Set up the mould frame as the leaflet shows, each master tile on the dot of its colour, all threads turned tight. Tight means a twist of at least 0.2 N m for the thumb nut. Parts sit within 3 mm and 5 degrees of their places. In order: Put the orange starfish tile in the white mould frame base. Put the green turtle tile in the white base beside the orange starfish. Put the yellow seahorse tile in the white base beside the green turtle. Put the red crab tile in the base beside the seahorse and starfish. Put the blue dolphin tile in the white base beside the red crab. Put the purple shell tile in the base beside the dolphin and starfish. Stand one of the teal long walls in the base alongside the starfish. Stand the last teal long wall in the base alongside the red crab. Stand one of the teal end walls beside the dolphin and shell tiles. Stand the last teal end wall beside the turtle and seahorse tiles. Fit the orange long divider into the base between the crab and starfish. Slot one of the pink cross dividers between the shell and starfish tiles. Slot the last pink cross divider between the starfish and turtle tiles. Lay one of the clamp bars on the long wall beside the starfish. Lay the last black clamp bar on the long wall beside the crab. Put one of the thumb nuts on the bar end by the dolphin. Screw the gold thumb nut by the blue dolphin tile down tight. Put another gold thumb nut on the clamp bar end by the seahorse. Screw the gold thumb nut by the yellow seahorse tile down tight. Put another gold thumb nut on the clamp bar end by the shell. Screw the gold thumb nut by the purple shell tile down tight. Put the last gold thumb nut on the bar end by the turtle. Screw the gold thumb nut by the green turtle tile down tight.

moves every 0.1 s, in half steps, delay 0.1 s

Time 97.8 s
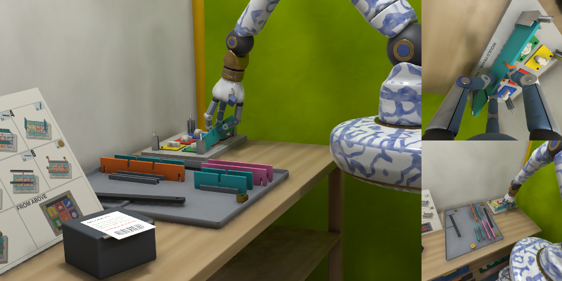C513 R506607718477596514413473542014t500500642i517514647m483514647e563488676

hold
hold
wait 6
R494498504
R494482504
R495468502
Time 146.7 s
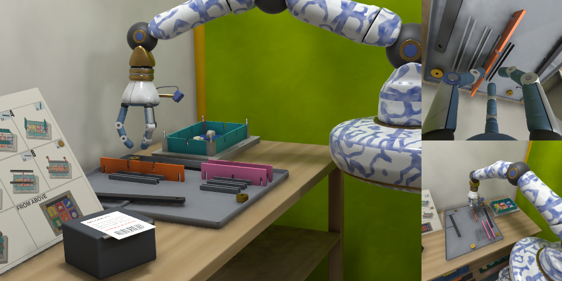C513 R455601658493598484455482413028t500478646i519511647m481511647e536515662

hold
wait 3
R495516496t500496500i503502500m497502500
R494532493500498500500
R494546493
R494546493
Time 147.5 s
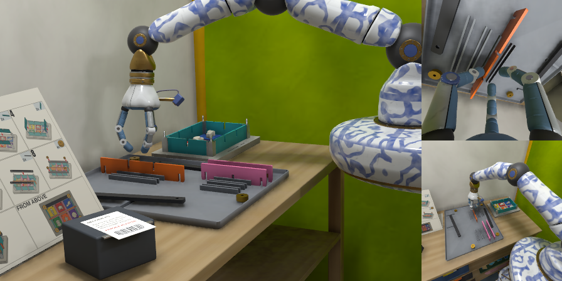C513 R455604658492598484455482412033t500475646i521512647m479512647e535517662

R495540496
R496532500
R497520503
R498514504
hold
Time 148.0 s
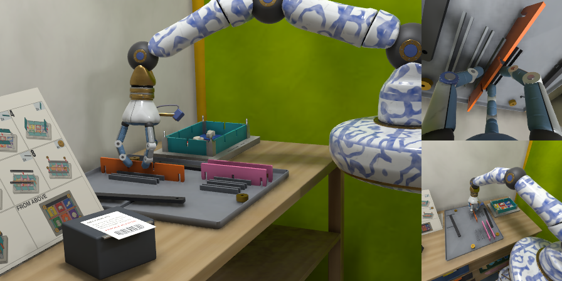C513 R455612657492598484455482412035t500474646i522513647m478513647e534521662

hold
hold
Rt500506501i494497500m506497500
Rt500509500
Rt500510499m505497500
Rt500511497
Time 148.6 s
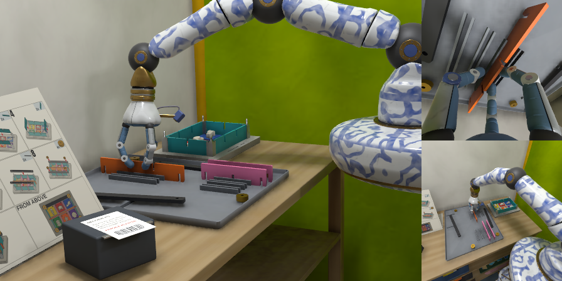C513 R455613658492598484455482412027t500479647i519511647m481511647e534521662

Rt500511497
Rt500511497
Rt500511496
Rt500511496i500499500
Rt500511495i501497499m500498499
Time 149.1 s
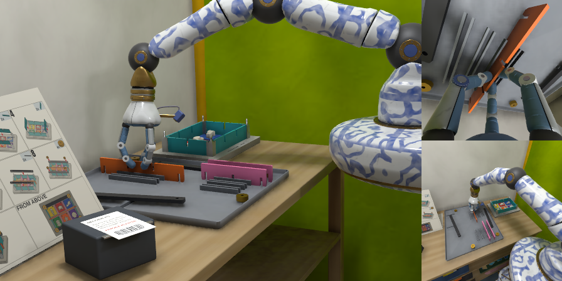C513 R455613658492598484455482412015t500493644i516511647m483511647e534521662

Rt500511495i501495498m500495498
Rt500511495i500492498m500492498
Ri499490498m501490498
R496500498i498489498m502489497
R496486498
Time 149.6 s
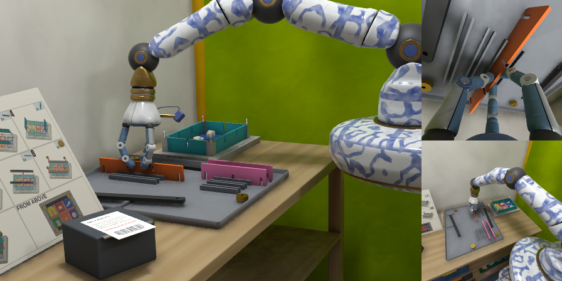C513 R455613658492598484455482412014t500497644i517512647m483512647e534521662

R496464498
R497434501
R501410507500504500500
R515410529501520498500
R532426554501538498500
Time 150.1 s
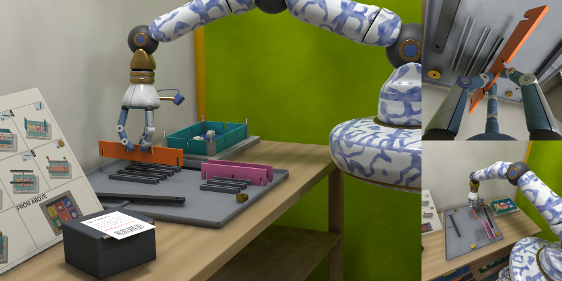C513 R456599658492598484455482413014t500496645i517511647m483511647e537514662

R551456581501564498500
R564480600501584498500
R570496607501594498500
R571502610501596498500
R571504610501596498500
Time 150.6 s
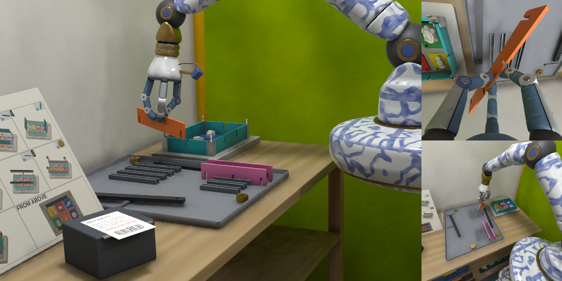C513 R470588680484598492413482454014t500496645i517511647m483511647e550495667

R571504610499594497500
R572506612499592497500
R569510609501584498500
R558520593501560498500
R544530573501532498500
